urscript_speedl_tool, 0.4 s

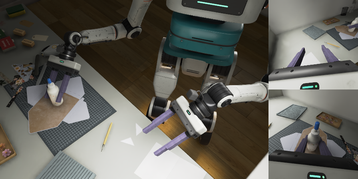R -335 820 611, -31 57 -76, -93 0 38, 44. L 61 737 372, -78 53 -33, -39 0 92, 76. Camera 873, 0 78 62, 100 0 0

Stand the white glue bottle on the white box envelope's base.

speedl(in_tool([0.000, 0.001, 0.001, 0.00, 0.00, 0.00]), a=5) # right
rq_move(103) # right
speedl(in_tool([0.000, 0.000, 0.000, 0.00, 0.00, 0.00]), a=5) # left
rq_move(103) # left
